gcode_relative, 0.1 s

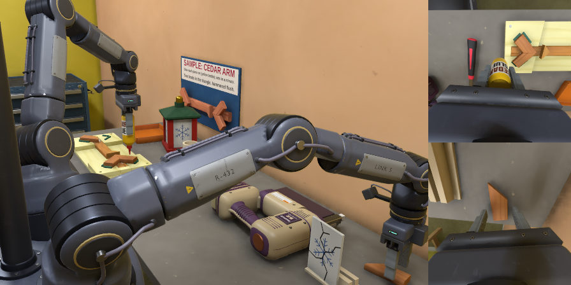R 676 -317 893, -1 0 -100, 98 20 -1, 56. L 371 504 1042, 0 0 -100, 10 100 0, 40. Base. Camera -55 -733 1411, 50 81 -31, 85 -52 1

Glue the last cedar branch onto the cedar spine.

T1 G91 G1 X0.0 Y0.1 Z-3.3
T2 G91 G1 X0.0 Y0.0 Z0.0 A0.0 B0.0 C0.0 S36.4
